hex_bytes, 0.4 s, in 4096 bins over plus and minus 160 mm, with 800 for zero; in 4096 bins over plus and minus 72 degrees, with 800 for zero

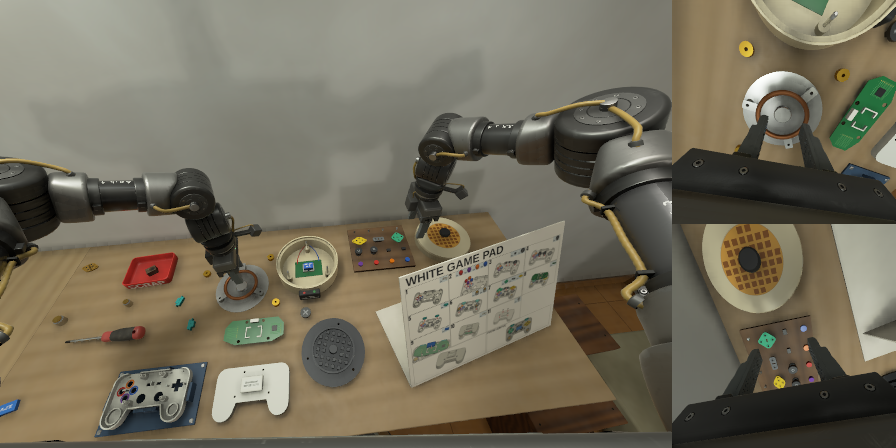R 225 566 485, 0 100 0, 12 0 -99, 64. L -283 616 362, 0 100 0, 27 0 -96, 44. Base. Camera 700, -1 76 66, 100 2 0

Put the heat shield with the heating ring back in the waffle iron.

8008008008008008006A97847FB97A7FA8027829A2800800800
